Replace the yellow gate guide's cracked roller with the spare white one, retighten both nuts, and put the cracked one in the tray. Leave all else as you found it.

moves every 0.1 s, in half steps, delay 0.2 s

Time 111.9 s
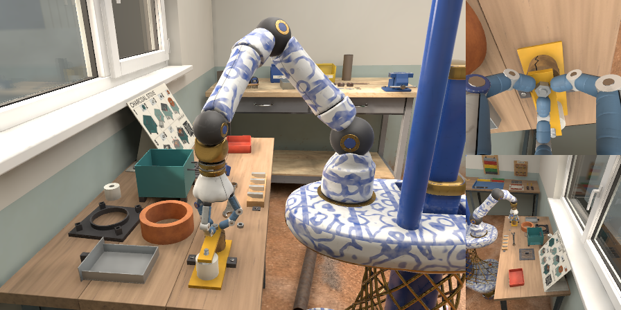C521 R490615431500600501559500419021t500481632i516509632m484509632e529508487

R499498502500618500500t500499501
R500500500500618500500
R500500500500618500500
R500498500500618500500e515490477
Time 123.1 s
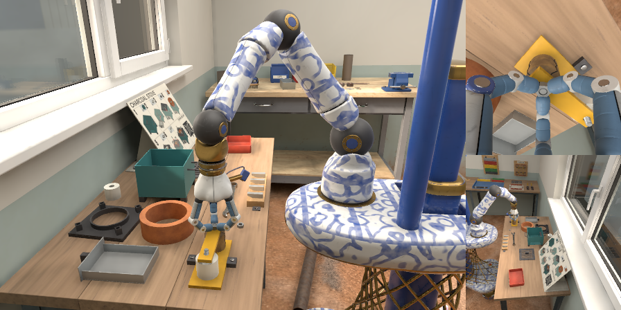C521 R490614431500600500520500402013t500486632i512507632m487507632e533505482

R502498501500390500500
R500498500500390500500
R500500500500388500500t500504498i495495496
R500498500500396500500e477534535
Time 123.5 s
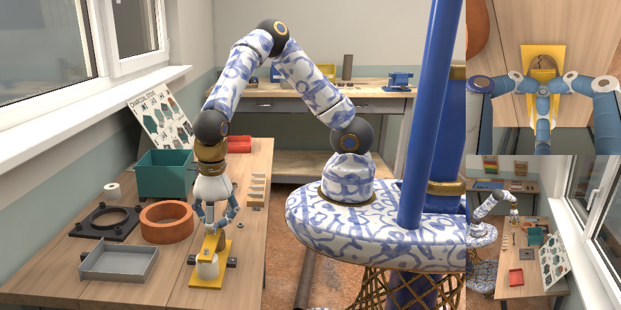C521 R490614431500600501586500448013t500485632i512507632m487507632e527510489

R500498500500434500500
hold
R500500500500496500500
hold
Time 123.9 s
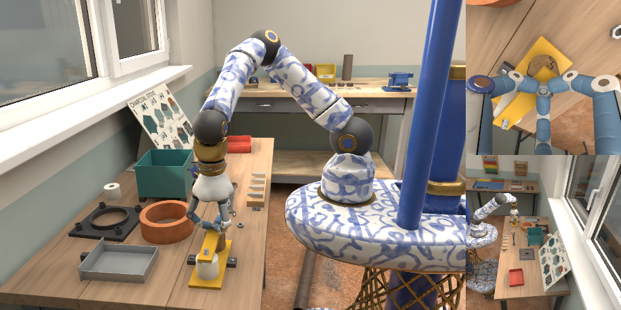C521 R490614430500600501600500506013t500486632i513507632m488507632e523516496

hold
Rt500503498i496497497m504498497
Rt500501499i499499499m502499499
Rt500499500i501500500m499500500
R500498500500510500500t500499500i501501500m499501500
R500500500500550500500t500498500i501501500m498501500
R500500500500592500500t500497500i502501500m498501500
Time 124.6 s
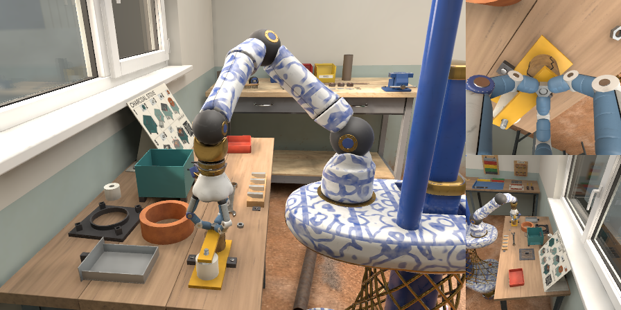C521 R490614430500600501600500506014t500485632i513507632m487507632e523516496

R502498501500612500500t500497500i502501500m497501500
R502498501500618500500m498501500
R500500500500618500500
R498500499500618500500i501501500e520476468
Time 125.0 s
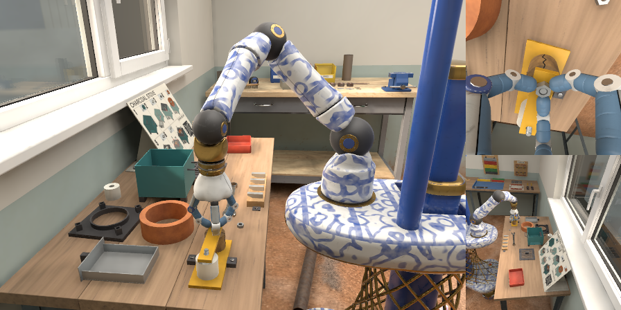C521 R490614431500600501588500452020t500482632i515508632m485509632e527511491

R500498500500618500500
R499498502500618500500
R500500500500618500500
R500500500500618500500
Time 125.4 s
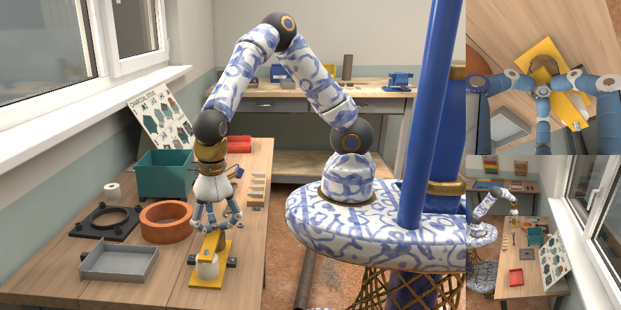C521 R490614431501600500508500400022t500481632i516509632m484509632e533504481

R500498500500618500500t500499501m499501501
R500498500500618500500
R500500500500618500500e515492477
R500500500500618500500
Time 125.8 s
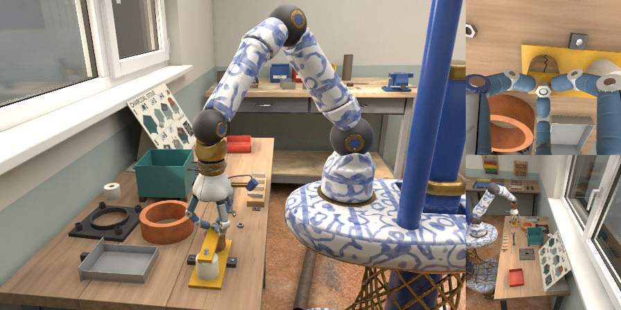C521 R490614431501600500437501422022t500481632i517509632m484509632e536502476

R500500500500618500500
R500498500500618500500
R500498500500618500500
R499500502500618500500
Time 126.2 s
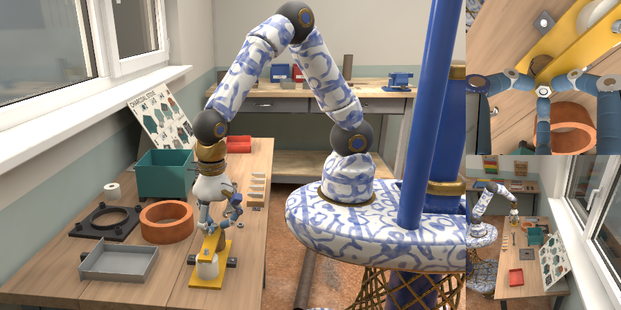C521 R490614431501600500400501498023t500480633i517509632m483510633e539500470

R500500500500616500500
R502500501502618501500
R502498501502618501500
R500500500500618500500e508498486
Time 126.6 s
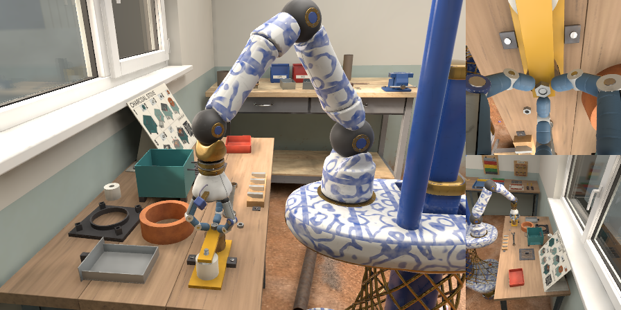C521 R490614431501600500434501575024t500480633i517509632m483510633e542499465

R500500500499618502500
R500500500500610500500
R500498500500570500500
hold
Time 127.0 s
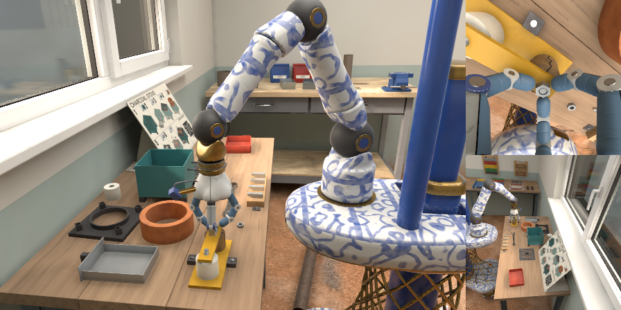C521 R490614431501600500516500599024t500480633i517509632m483510633e544499461

hold
hold
R500500500500504500500t500503500i498499501m503498500
R500500500500508500500t500505500i496498501m505497500
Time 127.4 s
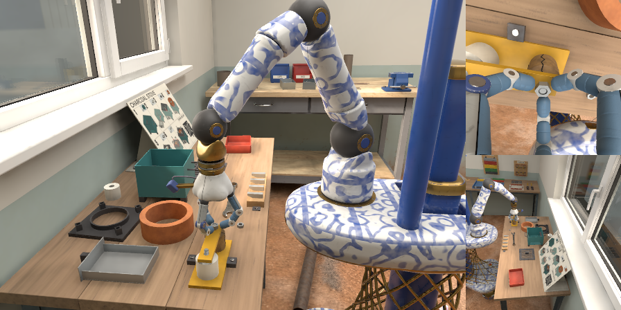C521 R490614431501600500545500589024t500480633i517509632m483510633e545499460

R500500500500508500500t500505500
R500500500500500500500t500505500i495497500m505497500
R502500501500456500500t500500499i495497499m501499499
R502500501500408500500t500500499i498499499m502499499
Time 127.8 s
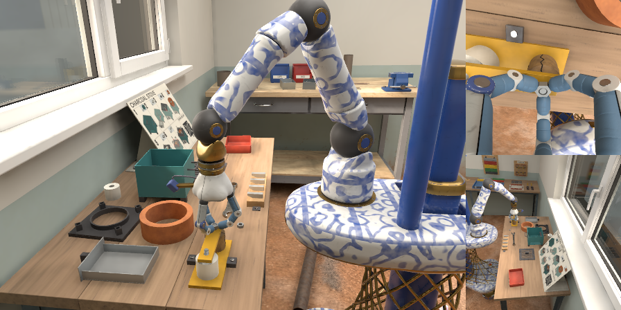C521 R490614431501600500549500587016t500484633i514508633m487508633e545499460

R500500500500386500500t500502498i496498497m504498497
R501500498500382500500t500505497i494496495m507497496
R500498500500380500500t500506496i493495494m508496494
R500498500500378500500t500505497m508496495e487502528
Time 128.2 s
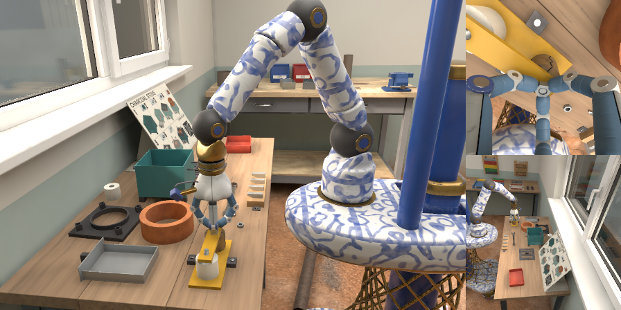C521 R490614431501600500486500599014t500484633i512508633m487507633e544499462

R500498500500378500500
R502498501500380500500
R502498501500380500500
R502498501500380500500
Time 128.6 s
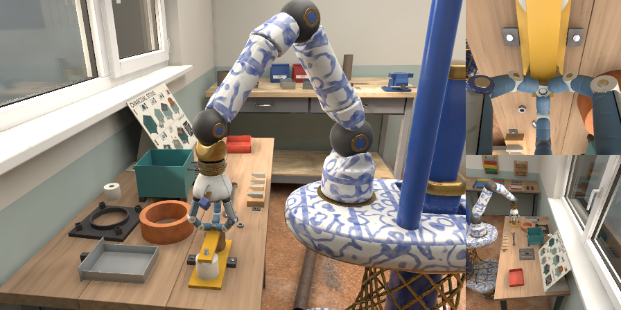C521 R490614431500600500414500551013t500485632i512507633m488507632e541500467

R502498501500382500500
R502498501501380498500
R502498501501380498500e480510532
R500498500500380500500
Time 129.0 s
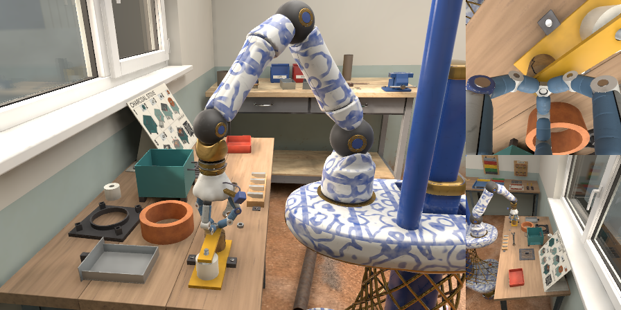C521 R490614431500600500406500467013t500486632i512507633m488507633e539500471

R502498501500380500500
R502498501500380500500
R502498501500380500500
R502498501500380500500e478520537
